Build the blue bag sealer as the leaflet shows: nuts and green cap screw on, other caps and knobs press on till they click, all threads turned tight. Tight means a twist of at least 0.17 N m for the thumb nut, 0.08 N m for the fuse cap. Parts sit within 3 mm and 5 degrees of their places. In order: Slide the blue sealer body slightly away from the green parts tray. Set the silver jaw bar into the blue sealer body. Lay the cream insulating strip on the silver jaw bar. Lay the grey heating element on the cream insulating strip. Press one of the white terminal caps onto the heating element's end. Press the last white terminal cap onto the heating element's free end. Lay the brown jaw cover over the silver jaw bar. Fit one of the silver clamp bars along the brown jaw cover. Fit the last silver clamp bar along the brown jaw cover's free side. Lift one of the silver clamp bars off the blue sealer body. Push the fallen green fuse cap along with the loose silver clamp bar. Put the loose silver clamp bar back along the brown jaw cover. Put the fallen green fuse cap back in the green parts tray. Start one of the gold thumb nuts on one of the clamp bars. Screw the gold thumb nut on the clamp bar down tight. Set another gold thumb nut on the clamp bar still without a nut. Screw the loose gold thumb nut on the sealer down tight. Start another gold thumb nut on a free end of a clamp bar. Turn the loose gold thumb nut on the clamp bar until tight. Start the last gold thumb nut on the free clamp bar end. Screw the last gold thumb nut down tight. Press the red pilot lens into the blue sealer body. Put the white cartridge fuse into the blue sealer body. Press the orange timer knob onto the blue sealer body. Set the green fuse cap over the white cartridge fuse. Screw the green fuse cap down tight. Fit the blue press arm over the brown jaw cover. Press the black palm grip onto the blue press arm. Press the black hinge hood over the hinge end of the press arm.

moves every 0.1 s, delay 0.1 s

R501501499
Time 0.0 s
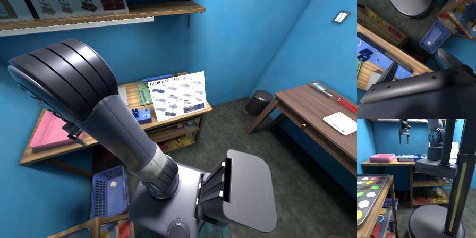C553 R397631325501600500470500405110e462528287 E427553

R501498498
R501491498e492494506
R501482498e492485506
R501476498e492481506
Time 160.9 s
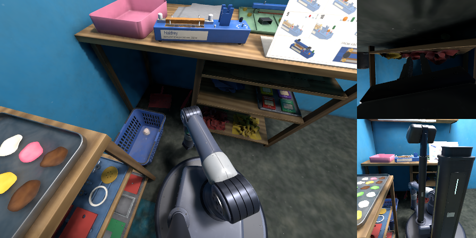C557 R554732363567550555428526565022e512618335 E514556

R459459483489500513500
R460455485488500514500
R462452486487499514500
R466449488484494510500
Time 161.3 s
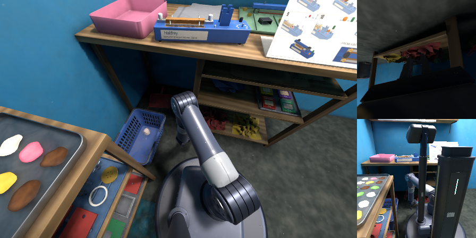C557 R537713356555570545423522560022e505587327 E514556

R470448490481488507500
R475451492480484505500
R480457493481482504500
R483460495483481503500
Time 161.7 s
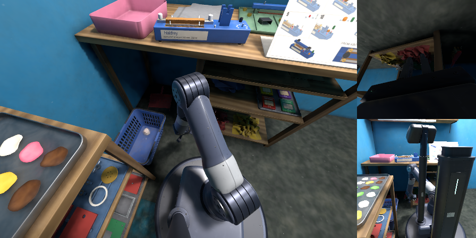C557 R526692353541585533411529535022e510559314 E514556

R485462495485482503500
R486462495486482503500
R487463496486482503500
R488462496486481504500
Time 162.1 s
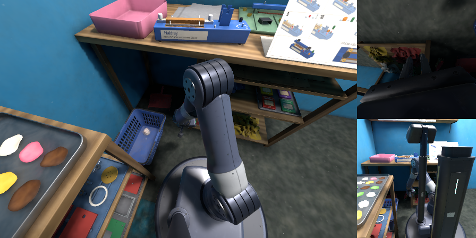C557 R519675351529593524404529503022e518544302 E514556

R489459495487479506500
R489455495487477507500
R490452496486475507500
R490447497487473508500
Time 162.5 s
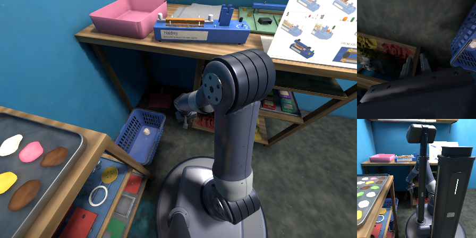C557 R515656350513598512407517467022e527534289 E514556

R492442497488471508500
R495439498491469507500
R498438499494468505500
R500438500497468502500
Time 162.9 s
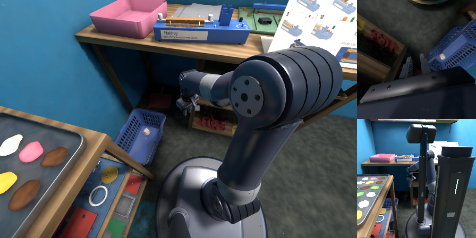C557 R512630350500600501429501429022e534528277 E514556

R501438501499469500500
R502443501499471499500
R502447501500473499500
R501455501500477499500
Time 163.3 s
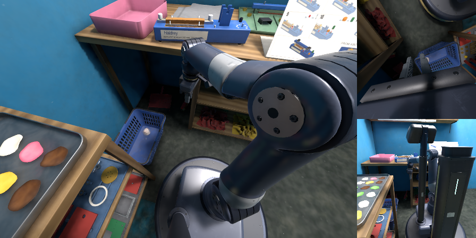C556 R512604351499600500466500406022e537525269 E514556

R501462500500481499500
R501471500500485499500
R501478500500488500500
R500489500
